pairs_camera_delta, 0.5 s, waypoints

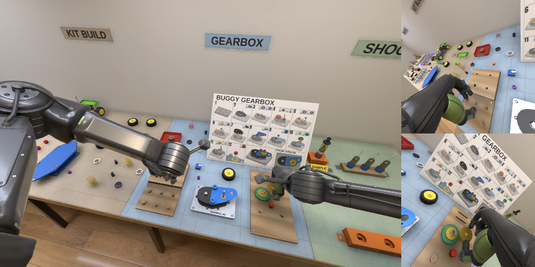R 257 193 616, 1 73 69, 20 -67 71, 18, tips 17 23 107, 17 68 108, 6 44 66, -10 42 58, -21 41 53. L -105 147 591, 2 76 65, 58 52 -63, 27, tips 15 -26 124, 24 -68 125, 6 -68 125, -10 -40 66, -22 -39 59. Base. Camera 624, 0 -76 -65

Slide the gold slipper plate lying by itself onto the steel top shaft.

R: position x=-107 y=-18 z=-22 rotation rx=-0.6 ry=+0.0 rz=+0.0 grip=-3 thumb thumb_x=+0 thumb_y=+1 thumb_z=-1 index index_x=+1 index_y=-4 index_z=-1 middle middle_x=+0 middle_y=+0 middle_z=-1 ring ring_x=+0 ring_y=+0 ring_z=-1 little little_x=+0 little_y=+0 little_z=-1 | L: position x=+0 y=+0 z=+0 rotation rx=-0.4 ry=-0.7 rz=+0.0 grip=-1 thumb thumb_x=+0 thumb_y=+0 thumb_z=+0 index index_x=+0 index_y=+0 index_z=+0 middle middle_x=+0 middle_y=+0 middle_z=+0 ring ring_x=+0 ring_y=+0 ring_z=+0 little little_x=+0 little_y=+0 little_z=+0 | base forward=+0 left=+0 turn_left=+0.0
